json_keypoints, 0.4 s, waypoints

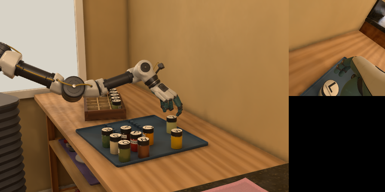R 524 -722 107, 26 -1 -97, -3 -100 0, 59, tips 14 10 124, 23 83 125, 6 84 125, -10 40 66, -21 39 59. Base. Camera -884 -1664 637, 76 59 -26, 61 -79 -1
{"arm": {"points": [493.0, -720.7, 222.7, 525.2, -682.6, 106.6, 523.1, -761.2, 106.9], "thumb": [14.5, 9.8, 124.4], "index": [23.3, 83.1, 125.5], "middle": [5.8, 83.7, 125.1], "ring": [-10.1, 40.0, 66.1], "little": [-21.2, 38.6, 59.1]}, "base": [0.0, 0.0, 0.000]}

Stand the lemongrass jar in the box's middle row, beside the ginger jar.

{"arm": {"points": [495.0, -718.1, 197.9, 527.0, -686.6, 81.9, 525.3, -752.0, 82.1], "thumb": [15.1, 17.0, 124.5], "index": [23.3, 78.4, 125.5], "middle": [5.8, 78.8, 125.2], "ring": [-10.2, 40.2, 65.4], "little": [-20.7, 39.0, 58.4]}, "base": [0.0, 0.1, 0.000]}
